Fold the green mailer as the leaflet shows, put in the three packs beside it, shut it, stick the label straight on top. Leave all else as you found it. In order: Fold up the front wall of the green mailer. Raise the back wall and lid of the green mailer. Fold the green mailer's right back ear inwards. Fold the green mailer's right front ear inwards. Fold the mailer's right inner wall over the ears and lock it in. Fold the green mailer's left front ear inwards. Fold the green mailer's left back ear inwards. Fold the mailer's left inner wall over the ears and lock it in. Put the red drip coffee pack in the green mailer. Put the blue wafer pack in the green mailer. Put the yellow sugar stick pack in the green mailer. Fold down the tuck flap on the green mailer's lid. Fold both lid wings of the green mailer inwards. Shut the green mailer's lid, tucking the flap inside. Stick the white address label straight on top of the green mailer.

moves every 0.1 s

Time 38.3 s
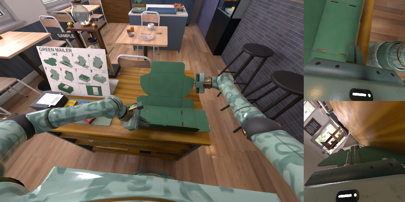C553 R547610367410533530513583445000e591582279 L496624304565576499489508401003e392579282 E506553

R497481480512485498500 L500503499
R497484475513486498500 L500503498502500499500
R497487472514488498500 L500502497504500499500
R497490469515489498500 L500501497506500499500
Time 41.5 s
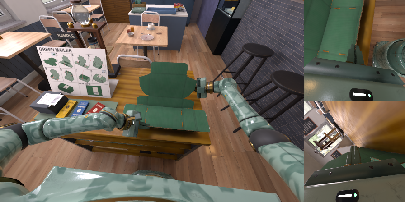C553 R549614360413540530521584450000e596588271 L496625302566573517490532406003e389582275 E506553

R500500500
hold
R501501499
R507506492505496496500
R514511485509491491500
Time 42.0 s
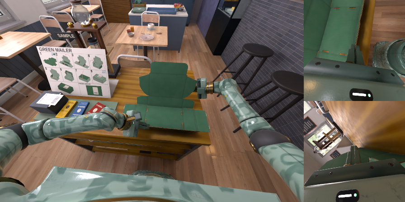C553 R550616358414541530524585453000e597588269 L496625302566573517490532406003e389582275 E506553

R517513483511489489500
R517514483512489489500
R513515484511490489500
R509515486510491487500
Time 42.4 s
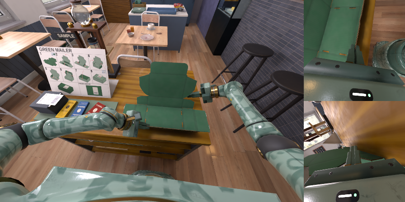C553 R557622351417551524545585473000e601589265 L496625302566573517490532406003e389582275 E506553

R506516488510491486500
R505515488509492487500
R504508482507494491500
R502500475504496494500
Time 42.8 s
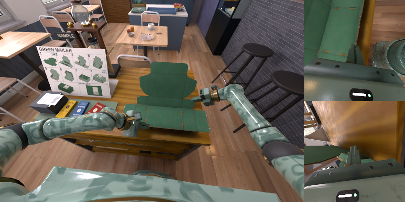C553 R559627345425562523561578490000e604590260 L496625302566573517489532406003e389582276 E506553

R496496471
R488496470501501499500
R480498474504505500500
R474500480507508499500 L500502500
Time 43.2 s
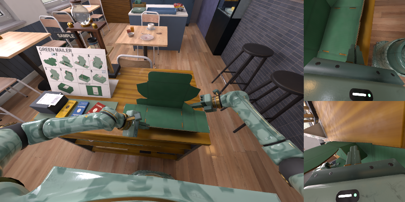C553 R555626333428564528564576492000e610592247 L496625302566573517489531406003e389582276 E506553

R471503487508509494500
R472504494508510490500e489515486
R474504501508509488500
R476503507507507486500
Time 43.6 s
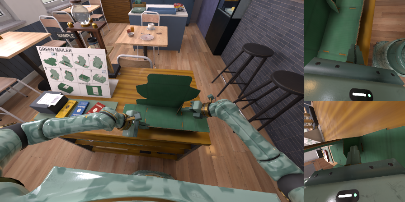C553 R545627330440567543571570491000e606598240 L496625302566573517490531406003e389582275 E506553

R479503514503504484500
R485502517500502486500
R499492508499499498500
R513480493498497511500
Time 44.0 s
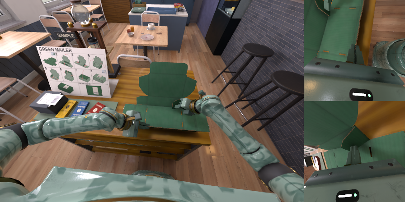C553 R538627335455575548582556490000e601600247 L496625302566573517490531406003e389582275 E506553

R520474479496496514500
R519473470494495512500
R518475462493493509500
R518478456492491507500
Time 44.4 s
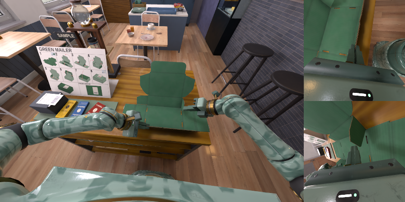C553 R546616322439569539572569491000e615591239 L496625302566573517490532406003e389582275 E506553

R516486451492492506500e528474470
R512495449494493506500e522478463
R509503448496494506500e519478458
R508510451496496506500e514479458
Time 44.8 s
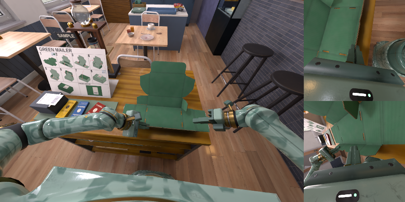C553 R551613304431567528568573492000e625581223 L496625302566573517490532406003e389582275 E506553

R505523466497497505500
R502533484
R502531501
R505527513
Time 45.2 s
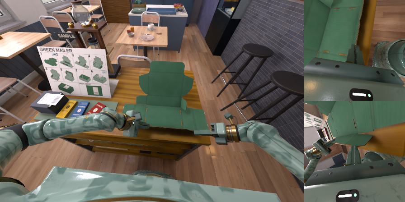C553 R553622293425562524562578494000e624581215 L496626303566573520492533406003e390583276 E506553

R506522525
R501502503499500500510 L502501503499500500500
R501501495499500500505
hold
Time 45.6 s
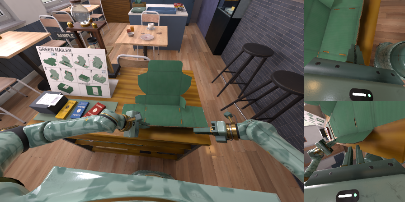C553 R553622295423559523560580495010e623582215 L496625303565572523495534406003e389584274 E506553

R500500501
R500499501500501499500 L499502499
L499502500499501501500
hold
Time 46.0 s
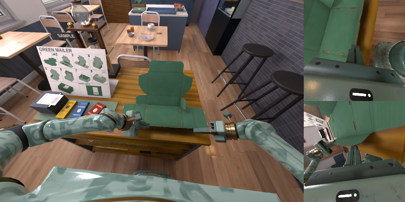C553 R553622295423560524560580495000e623583216 L496625303566572521493533406003e389583274 E506553

hold
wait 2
L500502499
R500502500
R502511501499498497500 L500504499
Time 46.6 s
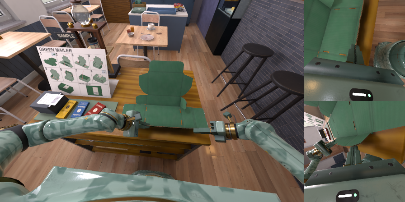C553 R553623295424560523561579495000e623583216 L496625303566572521493534406003e389583274 E506553

R504519503498497495500 L500505499
R505513511498498497500
R505502519499499499500 L500506500
R502496523
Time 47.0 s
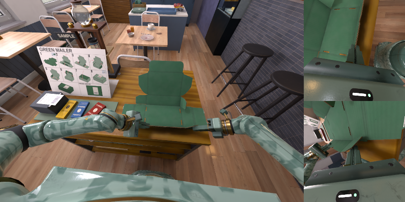C553 R555627301426564520564576495000e622585222 L496625303566572522494534406003e389584274 E506553

R498493525500500499500
R492493524499499500500
R487493522497497500500
R481495518495495498500
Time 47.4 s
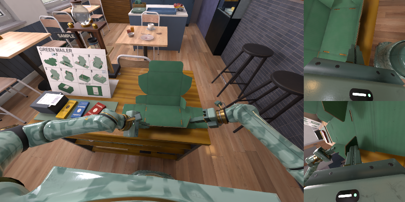C553 R551624311425565515565576495000e619588233 L496625303566572522494534406003e389584274 E506553

R476496514493493495500
R473498507492492491500
R473500501492492487500
R474502494493495485500
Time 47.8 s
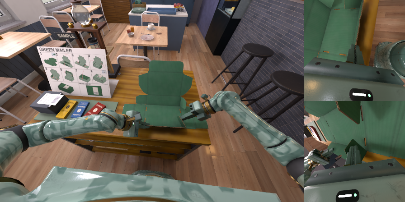C553 R540624313436576499576564494000e613588250 L496625303566572522493534406003e389584274 E506553

R478504489495497484500e487499522
R485504488498499487500
R495503493500501493500
R515502504504503502500
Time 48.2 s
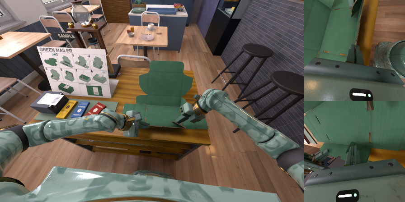C553 R535626310448585497585552493000e610588256 L496626303566572521493534406003e389584274 E506553

R535501515509506509500
R545500520512508513500
R546500520511508512500
R548501518508506507500
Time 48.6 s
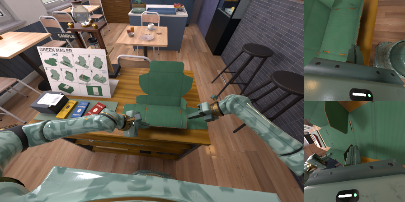C553 R554626317435575516575566494000e617586243 L496626303566572521493534406003e389583274 E506553

R551502517505503503500e509494488
R553503515502501500500
R552504513500501497500
R548504512500501496500
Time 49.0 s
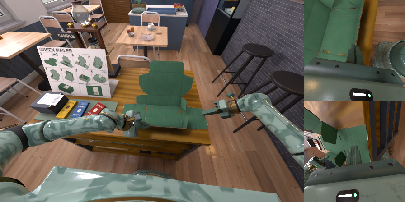C553 R577627323436574519575566494000e621583240 L496626303566572521492534406003e389583274 E506553

R542503510500500497500
R529502507499500498500
R517502504499500498500
R507501502
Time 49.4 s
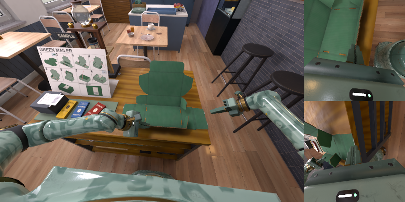C553 R588628326438576519577564494000e622580243 L496626303566572521492534406003e389583274 E506553

hold
hold
R499504499 L498504500497500497500
R500507498500501500500 L497502500496501493500
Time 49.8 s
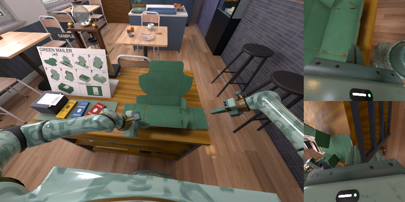C553 R588629325438576519577564494000e622580243 L495625303567571521493534406003e388583274 E506553

R499507497 L497501499495501491500
R496506497500501500500 L498500500495501489500
R484504499500501502500 L499500500496501491500
R474500501501500504500 L499501500497500495500
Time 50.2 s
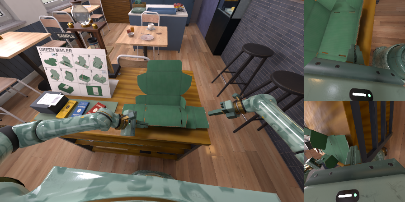C553 R583631324437575520575565493000e621582241 L494624303574565517494531405003e385580272 E506553

R474493502501500504500 L501502500494500499500
R478487502500500503500 L502503502490500502500
R481483502500500502500 L503503504486501504500
R483480502500500502500 L503503505483501506500
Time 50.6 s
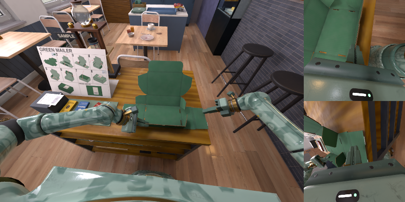C553 R575626325434572520573568493000e621583242 L495625304572569509493519402003e387578277 E506553

R482482502 L503504505483501509500
R479485502 L502504504485501509500
R477485503501499499500 L500504502490501509500
R480486504503497499510 L499504500
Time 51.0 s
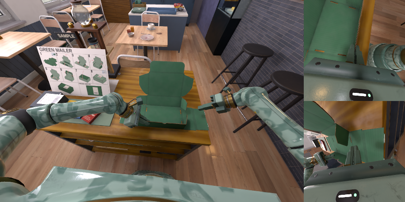C553 R565619326434572520573568495002e620582245 L496625306566574493491498400003e392576285 E506553

R486491506507493502500
R491497508510489505540e488512505
R494500510512488507540
R495501509513487508540
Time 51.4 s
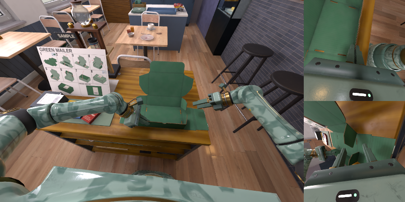C553 R562617330427566520568572513050e616586248 L496625306566575493491498400003e392576285 E506553

R495501509513487508540
R495500509512488507540
R494501509512488507511
R495501509513488507500
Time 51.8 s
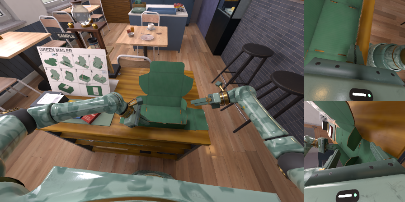C553 R559618334416551515553574543091e610590252 L496625306566575493491498400003e393576285 E506553

R495500509513488507500
R495500508512488507500
R495500508512488507500
R496501508513487507500
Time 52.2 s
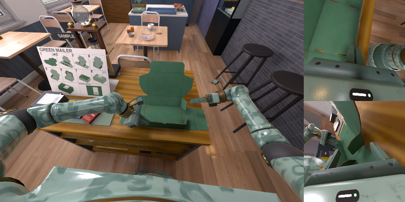C553 R557618338408540507535568565091e603591260 L496625306566575493491498400003e393576285 E506553

R496501508513487507500
R494501508512488506500
R488501506509490506500
R482500504505491505497
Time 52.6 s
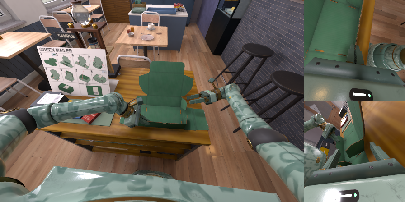C553 R553618341404529497515559579091e595588271 L496625306566575493491498400003e393576285 E506553

R477500502502493504500 L499504499
R477500500499495504500
R485500497496499503500
R494500494493502501472
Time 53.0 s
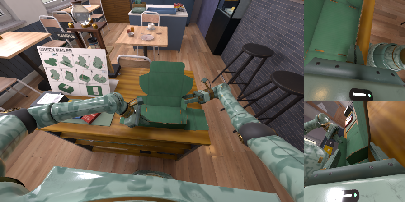C553 R546618340403524491509562578074e589587276 L496625306566575492491498400003e393576285 E506553

R498500492492502500500
R497500492494502500500
R497503495499504498500
R497506496505506494495
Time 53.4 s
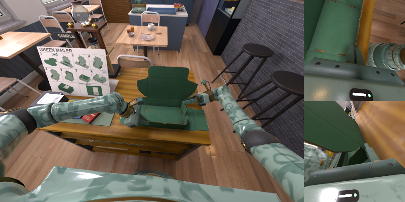C553 R545619338403525494512566574060e591591271 L496625306565575492490498400003e393576286 E506553

R497507497509507491500
R498506498510508489500
R501504499506510487500
R504501499501511485515
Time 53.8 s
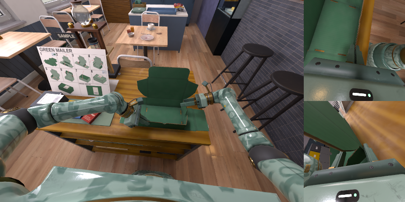C553 R544621337411543511535552577056e596596259 L496625306565575492490498401003e393576286 E506553

R506499499499511485500
R506499499498511485500
R505500498496511486500
R504500496493510488500
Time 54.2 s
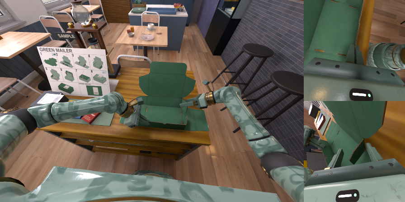C553 R546621336425562523559546567070e602596254 L496625306565575492490498401003e393576286 E506553

R502500494490509490500
R501499494487509491485
R501500493486508492500
R501499494488507493500
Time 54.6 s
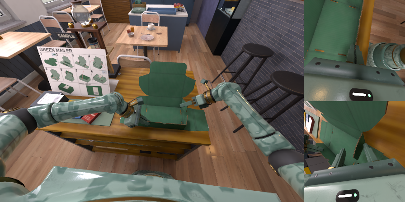C553 R547621334437575519572548550055e606591255 L496625306565575492490498401003e393576286 E506553

R500499496492504496500
R500500497495502498500
R500500499497501499500
hold
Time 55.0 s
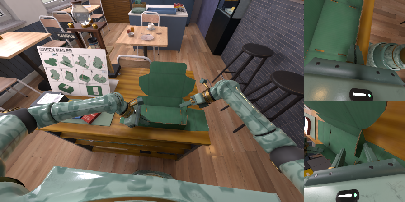C553 R547621333440579516576549544055e607589257 L496625306565575492490498401003e393576286 E506553

R500500500
hold
R503498499
R516487494e511495493 L502503498504500503500
R531476489 L504503495508501502500
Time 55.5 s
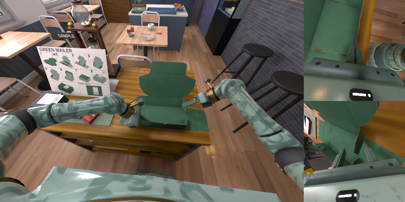C553 R552617331440579516576549544055e609588256 L497625306565576495490502401003e393576285 E506553

R539479487498503501500 L506503494509501502500
R540489489495507503460 L507503494508501502500
R541502491493510505460 L507503495507501502500
R541511491491513506460 L507503497506501501500
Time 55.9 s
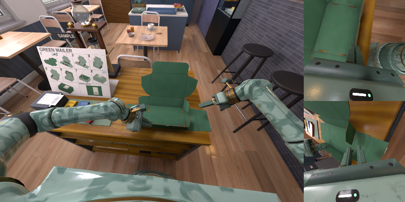C553 R567614326439577517577554534016e619582248 L499625304565576504490514401003e393578284 E506553

R541514491490514506484 L507503497505501501500
R541514492490514506500e509496482 L507503496505501500500
R541514492491514506500e507497484 L507503496505501500500
R540516492491514506500 L507503496505501500500
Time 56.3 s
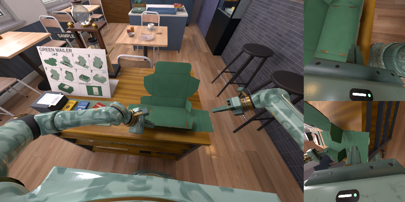C553 R587620322435573520575566506000e623580239 L502625303566575511489523403003e395581283 E506553

R536520493492512505500 L507502497504500500500
R529527494494509505500 L505502497502500500500
R518537497497505506500 L503502498
R506544499499501506500
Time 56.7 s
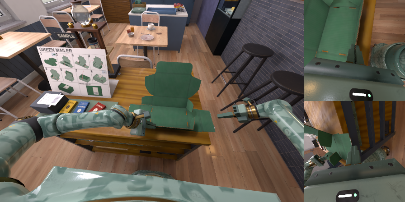C553 R597634320430568522568573493000e622582238 L504625302566574514490527404003e396583282 E506553

R492540500500500505500
R481530502501500504500
R474516502
R473502503
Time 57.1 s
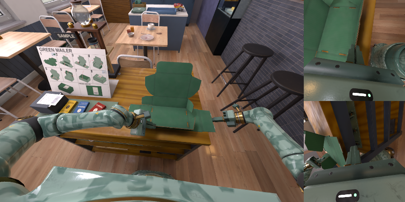C553 R589644321426564522564576493000e615589240 L504625302566574514490527404003e396583282 E506553

R480489502500500498500
R488480501499500497500
R494474501499500496500
R497472501500500495500 L500502500
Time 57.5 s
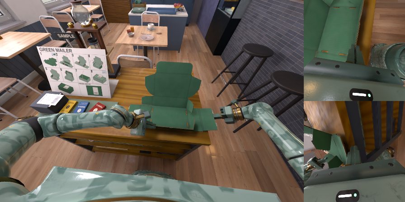C553 R584637321429567522568573492000e618587238 L504625302566574514490527404003e396583282 E506553

R495472501500500495500 L498501501495501501500
R490473501 L495501503491500501500
R484476502500500499500 L492502505488500502500
R479479502500500499500 L491502506486500503500
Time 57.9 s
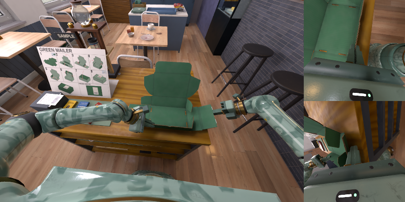C553 R579625322434571522572569492000e622582238 L502625304565576503489514402003e396580285 E506553

R475483503 L491502506485500503500
R473487503499499500510 L491502506486499503500
R474488502499499499500e495503509 L492502504491499502500
R478487502500500497500e496502508 L494502501
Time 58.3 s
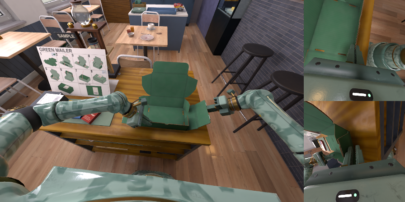C553 R568619323435573521573568492010e621582241 L499625306563577492489498401003e396576288 E506553

R484490501 L497502500
R491494501500500499500 L498502500499500501500
hold
R499499500
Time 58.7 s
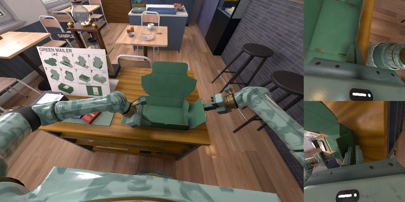C553 R565617324436574521574566492010e621582243 L498625306563577491489498401003e395576288 E506553

hold
hold
R498500504505494503540
R496500508511489506540
R494500510513488507540
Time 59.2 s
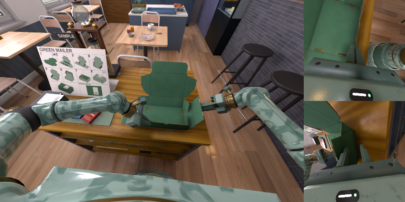C553 R565617325433571521573569500033e619584243 L498625306563577492489498401003e395576288 E506553

R494501510513488507540
R495501509513487508532
R495500509513487508500
R495500509513488507500
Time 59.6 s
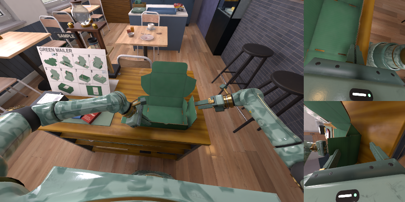C553 R562617329420557519560574530090e613589247 L498625306563577492489498401003e395576288 E506553

R494500509513488506500
R495501509513488506500
R495501509512488507500
R495501508512488507500
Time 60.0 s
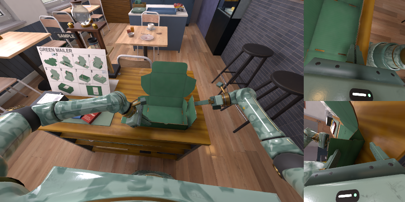C553 R560618333412545513544571555090e607592253 L498625306563577492490498401003e395576288 E506553

R495501508513488507500
R496501508513488506500
R495501508512488506500
R489501507509489506500
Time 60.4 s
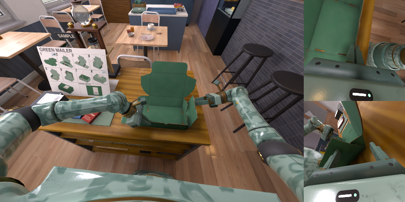C553 R558618337406533503525562574090e600591264 L498625306563577492489498401003e395576288 E506553

R483501505507491506500
R477501503503493505500
R475501501499495503497
R483500497496498502500
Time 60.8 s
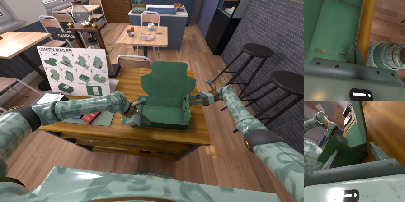C553 R549618338404526494511560580090e592589271 L498625306563577492489498401003e395575288 E506553

R492499494494501501470
R496499493493503501500
R498503493494503500500
R496504495499505497500
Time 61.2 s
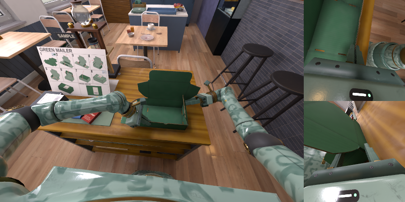C553 R548618336403523494511567574060e593591269 L498625306563577491489498401003e395575288 E506553

R495506495504506493495
R495509496508507490500 L502502500500500500500
R496511497510508487500
R500508498507510485500
